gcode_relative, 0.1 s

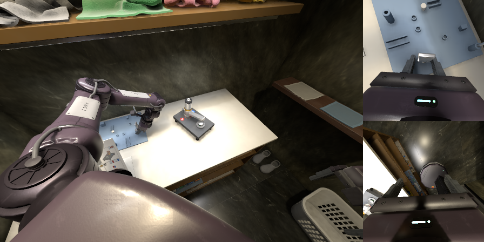R 356 -300 294, 0 0 -100, -87 -50 0, 110. L 400 516 33, -27 53 -80, 89 45 0, 43. Base. Camera 123 38 686, 56 31 -77, 48 -88 0

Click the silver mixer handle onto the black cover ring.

T1 G91 G1 X0.2 Y-0.4 Z-0.2
T2 G91 G1 X0.5 Y-0.1 Z-1.2 A2.7 B1.2 C0.0 S42.6
